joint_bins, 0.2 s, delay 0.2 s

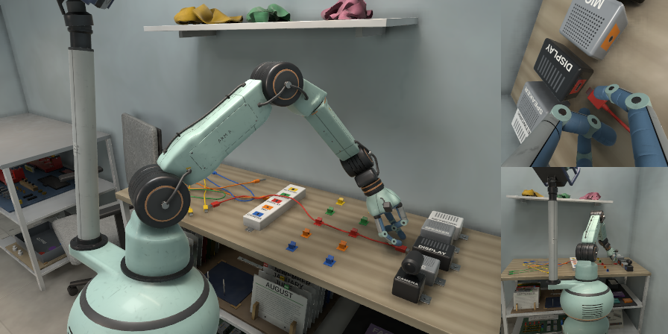R joints 28 41 90 -57 35 -73, 462 -415 46, 0 -61 -79, -4 79 -61, 34, tips 0 28 103, 20 11 146, -20 11 146. Torso joints 228. Base. Camera -478 -604 622, 73 57 -37, 60 -80 -3

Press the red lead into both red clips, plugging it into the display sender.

120 124 135 122 132 141 61 128 128 128 128 128 128 128 128 128 128 128 128 128
